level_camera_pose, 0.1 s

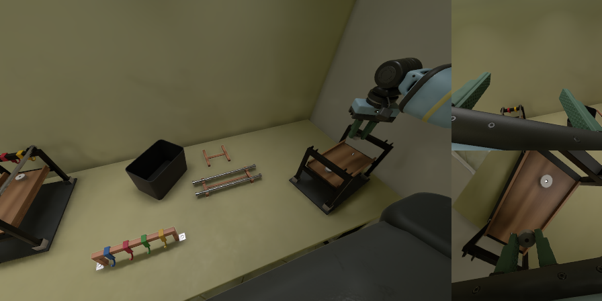R 454 389 480, 2 100 1, -98 1 21, 26. L -488 21 86, -23 7 97, 91 37 19, 110. Base. Head -20 44. Camera 640, 0 70 72, 100 0 0
R613597370502600501402501521026 L378505271477507597591537519110 B500500500 E500500

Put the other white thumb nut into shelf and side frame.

R623601375502600501402502521000 L378505272
